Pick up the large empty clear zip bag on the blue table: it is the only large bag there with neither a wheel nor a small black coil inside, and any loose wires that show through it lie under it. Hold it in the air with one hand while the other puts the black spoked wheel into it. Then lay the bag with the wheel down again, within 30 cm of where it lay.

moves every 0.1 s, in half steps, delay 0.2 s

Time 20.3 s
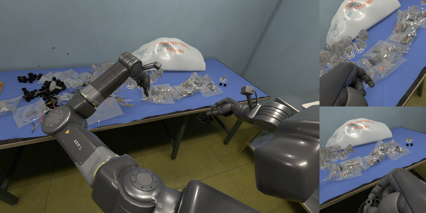C541 R562599361434571526537500593003t516534624i516560626m506545564r490543557l478541552e648594286 L483610407519598498499499400028t515483624i515424625m506457574r490460566l478461559e428588321

L286520477501464518500e458470423
R502498498 L307520464498466514500e467482428
L338518455497472510500e475488437
L368520455497476510500e480496448
L408512463499484506500
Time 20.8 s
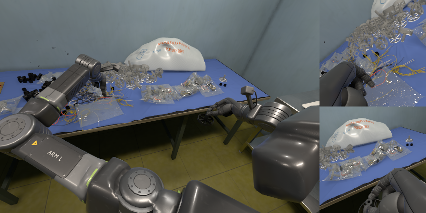C541 R562599361434571526537500593003t516534624i516560626m506545564r490543557l478541552e648594286 L429616403504600501530499404028t515483624i515424625m506457574r490460566l478461559e418581302

L446506476501490504500
L476502487
L497498494500498502500
hold
Rt500507498 L502496498
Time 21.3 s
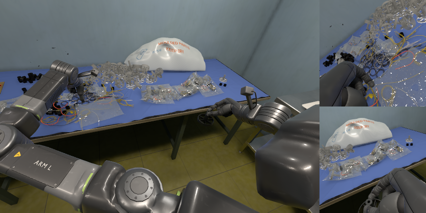C541 R562599361434571526537500593003t516534624i516560626m506545564r490543557l478541552e648594286 L412619397500600500539500408028t515483624i515424625m506457574r490460566l478461559e416580296

hold
L504502501
L513514504500498500500
L526534512500496500500
L542556524500494500500
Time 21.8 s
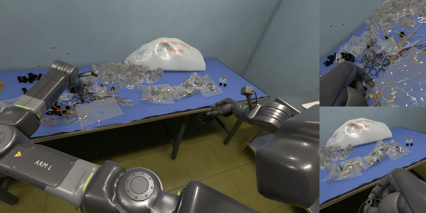C541 R562599361434571526537500593003t515534624i516560626m506545564r490543557l478541552e648594286 L412620397500600500540500408028t515483624i515424625m506457574r490460566l478461559e417580296

L553574533500492500500
L560586538500492502500
L558588536502492502500
L549580529502492500500
L533568517
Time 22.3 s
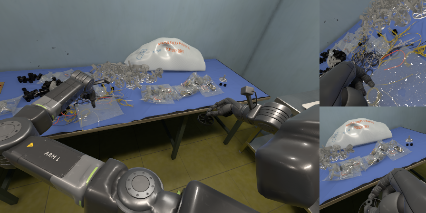C541 R562599361434571526537500593003t515534624i516560626m506545564r490543557l478541552e648594286 L423636405500600500545500411028t515483624i515424625m506457574r490460566l478461559e420583306

L517552508
L506538501
L502522498
L502512498
hold
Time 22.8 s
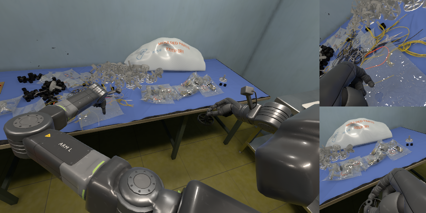C541 R562599361434571526537500593003t515534624i516560626m506545564r490543557l478541552e648594286 L429651409500600500548500412028t515483624i515424625m506457574r490460566l478461559e422585311

hold
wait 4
L502494498
hold
hold
hold
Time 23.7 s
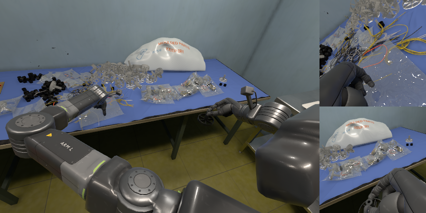C541 R562599361434571526537500593003t515534624i516560626m506545564r490543557l478541552e648594286 L429652409500600500548500412028t515483624i515424625m506457574r490460566l478461559e422585311

hold
L500498498
L500500498
hold
L502500498
L502500498
L505500495
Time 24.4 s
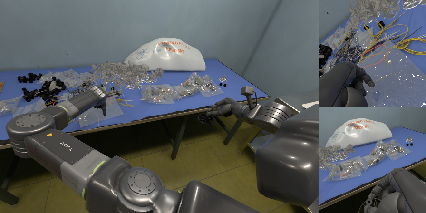C541 R562599361434571526537500593003t515534624i516560626m506545564r490543557l478541552e648594286 L429653409500600500548500412028t515483624i515424625m506457574r490460566l478461559e422585311

L513500490
L524500484
L535500479
L545500475
L551500472
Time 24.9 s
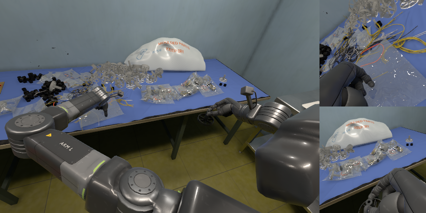C541 R562599361434571526537500593003t515534624i516560626m506545564r490543557l478541552e648594286 L433654406500600501548501412028t515483624i515424625m506457574r490460566l478461559e422585311

L551500472
L549500475
L543502478
L534502481
L522500487
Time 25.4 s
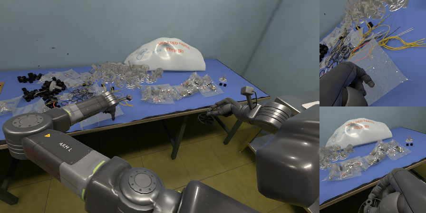C541 R562599361434571526537500593003t515534624i516560626m506545564r490543557l478541552e648594286 L446655400500600501548501412028t515483624i515424625m506457574r490460566l478461559e422584310

L511498492
hold
hold
L502490498
L500480498
L489466496500498502500
